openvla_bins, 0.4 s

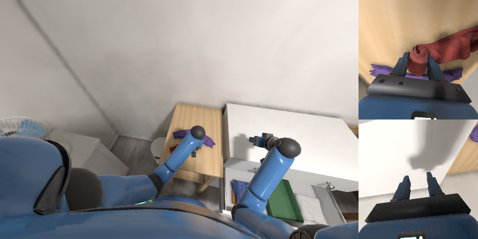R 430 117 669, 12 5 99, -98 -16 13, 44. L 91 180 795, -1 51 86, -93 -32 17, 50. Base. Head 11 52. Camera 1054, 0 -62 -78

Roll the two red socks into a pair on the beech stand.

128 128 128 128 128 128 118 131 129 127 128 128 128 92 128 128 128 128 128
